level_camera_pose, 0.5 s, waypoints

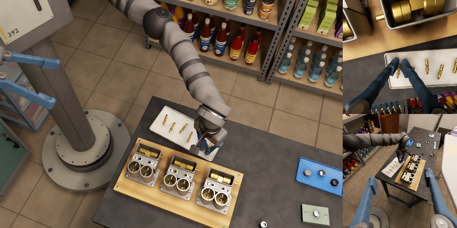R -293 640 466, 84 54 2, 15 -19 -97, 124. L 116 1019 461, 0 100 0, -72 0 70, 5. Camera 1855, 0 86 51, 100 0 0
R427660366584554502515481403124 L529755365500600500428500570005

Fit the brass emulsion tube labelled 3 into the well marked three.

L529755365500600500428500570007
